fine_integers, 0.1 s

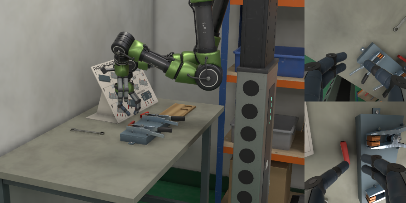R 460 -27 876, -33 -3 -94, -94 -6 33, 22, tips 0 -20 145, 12 19 147, -12 19 146. L 380 228 1024, 0 0 -100, 55 -83 0, 32, tips 0 25 145, 12 -24 147, -12 -24 147. Base. Camera -480 1904 1549, 38 -88 -28, -92 -40 0
46049,-2691,87600,20969,-19636,-3195,2199,0,-2045,14540,1152,1869,14652,-1152,1860,14634,37990,22840,102417,-30064,-9044,31,3152,0,2460,14521,1152,-2385,14698,-1151,-2419,14683,0,0,0

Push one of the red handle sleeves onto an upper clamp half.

46652,-2970,86425,21462,-19130,-3210,2204,0,-2064,14509,1151,1860,14672,-1152,1896,14645,37941,22855,102429,-30065,-9044,23,3224,0,2466,14516,1151,-2432,14704,-1152,-2450,14734,-2,-6,0
